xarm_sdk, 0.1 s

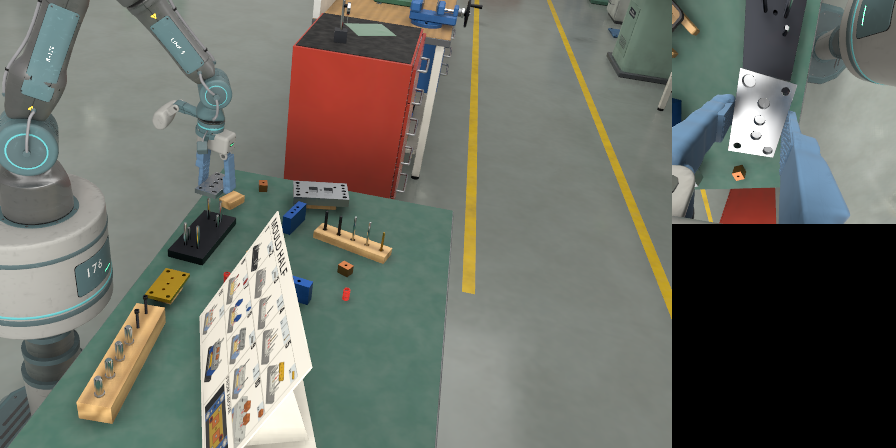R 343 228 126, -10 2 -99, -98 14 10, 58. Base. Camera 906 -1093 924, -14 83 -53, 97 23 11
arm.set_servo_cartesian([342.8, 228.0, 126.0, 174.0, 0.5, -98.3])
arm.set_gripper_position(546)
base.move(0.0, 0.0, 0.0)

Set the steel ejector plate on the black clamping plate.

arm.set_servo_cartesian([341.4, 171.8, 121.9, 174.2, -0.2, -93.3])
arm.set_gripper_position(452)
base.move(0.0, 0.1, 0.0)
